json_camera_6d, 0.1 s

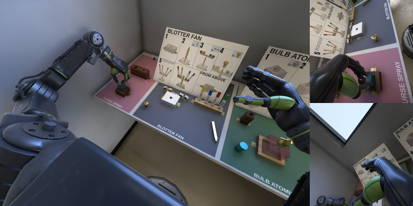R 231 -49 330, -82 -42 38, 56 -70 45, 96, tips 15 -12 123, 21 106 124, 4 106 125, -13 107 122, -28 104 102. L -185 -118 686, -17 60 78, -98 -12 -12, 17, tips 16 -29 124, 23 -60 125, 7 -62 125, -10 -42 56, -22 -42 51. Base. Camera 557, 0 -62 -79
{"right": {"position": [0.231, -0.049, 0.330], "rotation": [-0.074, -0.581, -0.811, 0.561, -0.696, 0.448], "gripper": 0.096, "thumb": [0.015, -0.012, 0.123], "index": [0.021, 0.106, 0.124], "middle": [0.004, 0.106, 0.125], "ring": [-0.013, 0.107, 0.122], "little": [-0.028, 0.104, 0.102]}, "left": {"position": [-0.185, -0.118, 0.686], "rotation": [-0.021, 0.789, -0.615, -0.985, -0.122, -0.124], "gripper": 0.017, "thumb": [0.016, -0.029, 0.124], "index": [0.023, -0.060, 0.125], "middle": [0.007, -0.062, 0.125], "ring": [-0.010, -0.042, 0.056], "little": [-0.022, -0.042, 0.051]}, "base": [0.000, 0.000, 0.000]}

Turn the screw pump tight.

{"right": {"position": [0.231, -0.049, 0.330], "rotation": [-0.075, -0.579, -0.812, 0.560, -0.698, 0.446], "gripper": 0.096, "thumb": [0.015, -0.012, 0.123], "index": [0.021, 0.106, 0.124], "middle": [0.004, 0.106, 0.125], "ring": [-0.013, 0.107, 0.122], "little": [-0.028, 0.104, 0.102]}, "left": {"position": [-0.186, -0.117, 0.688], "rotation": [-0.480, 0.686, -0.547, -0.864, -0.478, 0.158], "gripper": 0.002, "thumb": [0.017, -0.045, 0.120], "index": [0.022, -0.053, 0.123], "middle": [0.006, -0.055, 0.122], "ring": [-0.011, -0.042, 0.057], "little": [-0.021, -0.041, 0.052]}, "base": [0.000, 0.000, 0.000]}
